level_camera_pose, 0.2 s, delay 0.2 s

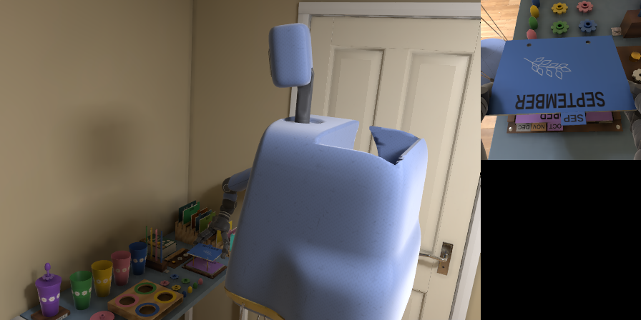R -94 962 1848, -32 72 -62, -83 10 54, 146, tips 0 -84 175, 15 75 177, -15 93 176. Base. Camera 1034, 2 26 97, 100 -6 0
R476740712468572438417510554146t500500500i500500500m500500500 B500500500

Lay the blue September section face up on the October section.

R476742712466571439417509556131t500513504i500481502
